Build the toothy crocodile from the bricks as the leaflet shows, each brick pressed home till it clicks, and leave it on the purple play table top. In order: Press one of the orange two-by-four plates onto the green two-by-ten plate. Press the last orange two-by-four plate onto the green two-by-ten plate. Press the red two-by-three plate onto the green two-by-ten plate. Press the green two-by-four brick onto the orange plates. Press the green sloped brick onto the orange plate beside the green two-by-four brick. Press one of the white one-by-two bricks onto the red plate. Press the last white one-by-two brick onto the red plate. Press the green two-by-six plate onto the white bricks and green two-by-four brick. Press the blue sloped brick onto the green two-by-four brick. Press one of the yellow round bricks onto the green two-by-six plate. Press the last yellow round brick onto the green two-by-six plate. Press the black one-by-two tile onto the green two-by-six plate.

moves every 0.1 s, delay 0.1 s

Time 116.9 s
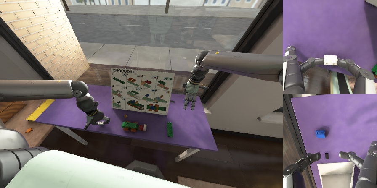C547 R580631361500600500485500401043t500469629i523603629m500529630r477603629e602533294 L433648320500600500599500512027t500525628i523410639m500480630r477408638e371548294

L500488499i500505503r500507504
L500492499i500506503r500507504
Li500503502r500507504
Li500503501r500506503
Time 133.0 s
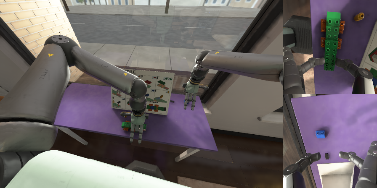C547 R580631361500600500485500401043t500469629i523603629m500529630r477603629e601533293 L496640314500600500515500599021t500521629i523400631m500482630r477400632e433535331

Lt500497500m500505500
Lt500497500m500505500
Lt500497500m500505500
Lt500496500m500504500
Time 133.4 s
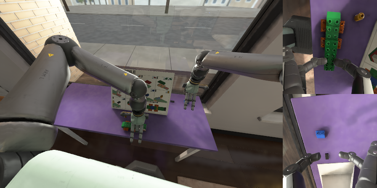C547 R580631361500600500485500401043t500469629i523603629m500529630r477603629e601533293 L496640314500600500515500599012t500517629i523400632m500487631r477400632e433535331

Lt500496500
Lt500496500
Lt500500499m500502499
Lt500498498i500499499m500505498r500499499
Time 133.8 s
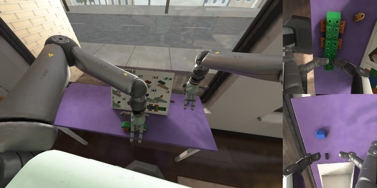C547 R580631361500600500485500401043t500469629i523603629m500529630r477603629e601533293 L496640314500600500515500599006t500514629i523400632m500490631r477400632e433535331

Lt500498500i500497497m500500501r500497497
L500502499t500498499i500497498m500501499r500497498
L500505499t500498501i500496496m500498501r500496496
L500507499
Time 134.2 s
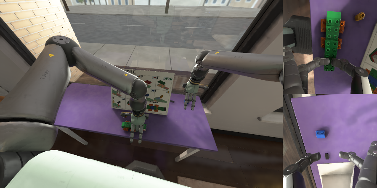C547 R580631361500600500485500401043t500469629i523603629m500529630r477603629e601533293 L496641314500600500515500599002t500512628i523400631m500492630r477400631e433536331

L499507499i500498498r500498498
L499509498500500499500m500498501
L499511498m500498502
L499512498
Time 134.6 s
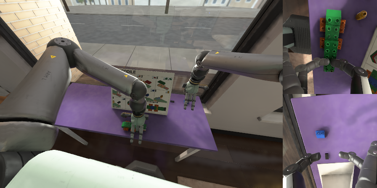C547 R580631361500600501485500401043t500469629i523603629m500529630r477603629e601533294 L496642314501600500515499599001t500510627i523397629m500491628r477397629e433537331

L499514498t500501503m500498504
L499513498t500502504
L499512497t500502505
L499505497m500498506e505500500
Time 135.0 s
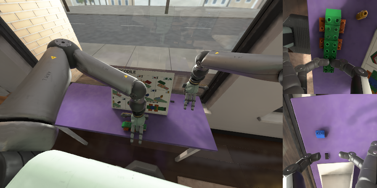C547 R580631362500600501485501401043t500469629i523603629m500529630r477603629e602533294 L496643315501600501515499599001t500510626i523397629m500491627r477397629e433538332

L499497498t500503506m500498507
L499494498500500501500t500503506m500497507
L499493498m500496505
L500495498
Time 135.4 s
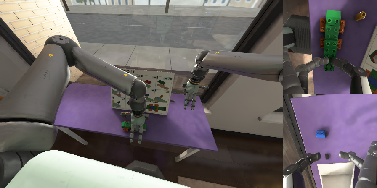C547 R580631361500600500485500401043t500469629i523603629m500529630r477603629e601533293 L496641314500600500515500599005t500512631i523397629m500490633r477397629e433535330

L500497499t500499498m500500499
Lm500502497
Lt500498497m500502496
hold
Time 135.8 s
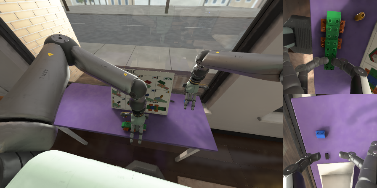C547 R580631361500600500485500401043t500469629i523603629m500529630r477603629e601533293 L496640314500600500515500599003t500511630i523397629m500490631r477397629e433535330

Rt500502500m500499500
L498495499t500503500m500497500
Rm500498500 L495490500t500507500m500493500
L487486503t500510500m500490500
Rt500501500 L478486506t500512501m500488500
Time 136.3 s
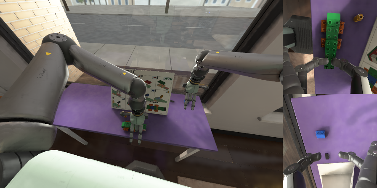C547 R580631361500600500485500401040t500470629i523603629m500528630r477603629e601533293 L495638314500600500515500599007t500513629i523397629m500488631r477397629e432533330

R500496499 L467486509t500513501m500488500
R500491499 L458486511t500512501m500489500
R503493501 L452486512t500509500e446494479
R506500503 L448486513e444495473
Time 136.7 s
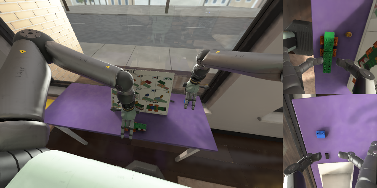C547 R580628361500600501485500401039t500471629i523603629m500527630r477603629e602532293 L479631318501600500515500599036t500527630i523397629m500473631r477397629e409529322

R511509506500502500500 L446486515e445500469
R514516508500504500500 L446487515t500501500e448505466
R517522509500505499500 L446487515e453507464
R517524509500505499500 L448488514e460509465
